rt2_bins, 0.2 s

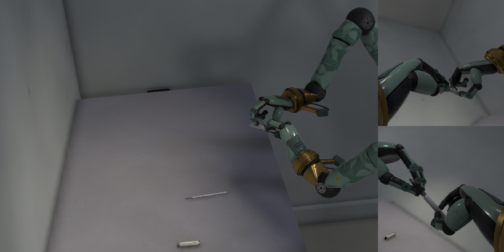R 503 -10 227, 64 47 -60, 64 9 76, 1, tips 16 28 90, 16 46 91, 5 37 53. L 469 40 246, 41 -88 -25, -31 12 -94, 0, tips 13 -35 105, 18 -42 105, 3 -47 106. Camera 686 1321 1022, -1 -87 -50, -100 6 -8

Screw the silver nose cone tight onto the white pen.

0 128 128 128 128 128 128 255 128 128 128 128 128 128 128 128 128 128 129 127 156 76 109 255 128 128 128 128 128 128 128 128 128
